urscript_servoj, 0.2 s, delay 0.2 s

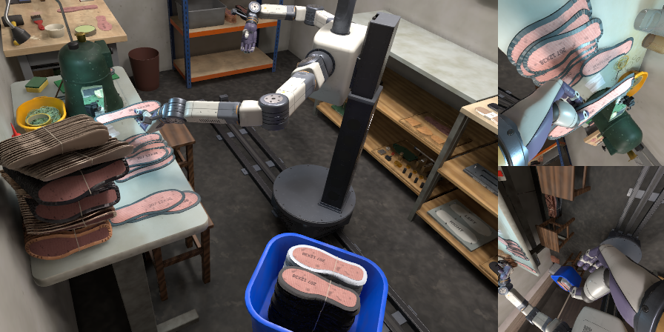R joints 82 48 -81 82 -43 79 -89, 533 -113 925, -41 91 1, 12 7 -99, 46, tips 15 16 125, 21 77 126, 4 78 126, -12 78 122, -27 81 109. L joints 59 93 -68 77 -50 34 -56, 575 651 913, 97 -25 4, -7 -13 99, 0, tips 16 -37 124, 22 -52 126, 4 -49 122, -12 -46 121, -28 -49 110. Torso joints 547. Base. Camera -294 1535 1706, 31 -69 -65, -89 -46 6
servoj([1.4290, 0.8358, -1.4203, 1.4295, -0.7457, 1.3798, -1.5608]) # right
rq_move(132) # right
set_thumb([0.015, 0.016, 0.125]) # right
set_index([0.021, 0.077, 0.126]) # right
set_middle([0.004, 0.078, 0.126]) # right
set_ring([-0.012, 0.078, 0.122]) # right
set_little([-0.027, 0.081, 0.109]) # right
servoj([1.0324, 1.6169, -1.1863, 1.3419, -0.8745, 0.5983, -0.9705]) # left
rq_move(255) # left
set_thumb([0.016, -0.037, 0.124]) # left
set_index([0.022, -0.052, 0.126]) # left
set_middle([0.004, -0.049, 0.122]) # left
set_ring([-0.012, -0.046, 0.121]) # left
set_little([-0.028, -0.049, 0.110]) # left
set_torso([0.547])
set_base([0.000, 0.000, 0.0000])

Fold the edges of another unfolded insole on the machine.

servoj([1.4281, 0.8451, -1.4200, 1.4465, -0.7472, 1.3674, -1.5501]) # right
set_little([-0.027, 0.080, 0.109]) # right
servoj([1.0937, 1.7848, -1.2944, 1.6613, -0.8700, 0.5181, -0.9355]) # left
set_thumb([0.016, -0.053, 0.118]) # left
set_index([0.020, -0.043, 0.122]) # left
set_middle([0.005, -0.046, 0.121]) # left
set_ring([-0.011, -0.043, 0.120]) # left
